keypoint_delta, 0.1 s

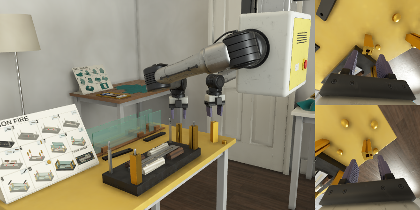R 292 412 1519, 0 100 0, 94 0 33, 50. L 100 413 1489, 0 100 0, 100 0 -6, 50. Base. Camera 1369, -1 23 97, 100 3 0

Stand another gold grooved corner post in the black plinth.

R500500500 L502518499498500501498498502 B500500500
